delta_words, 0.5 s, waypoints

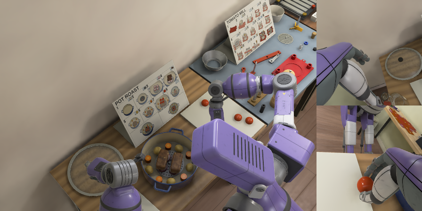R 268 1387 848, 0 100 0, 4 0 -100, 33, tips 15 22 125, 24 70 126, 6 70 125, -10 41 60. L -182 1029 452, 0 100 0, 81 0 -59, 96, tips 15 12 123, 23 -106 124, 6 -106 125, -10 -40 67. Base. Camera 2196, -1 81 58, 100 1 0

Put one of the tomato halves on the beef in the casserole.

R left 5 up 8 near 3 tipaway 0 close 15t500508498i499497499m500497499r500501498 L right 0t500500500i499500500m500500500r500500500 B500500500
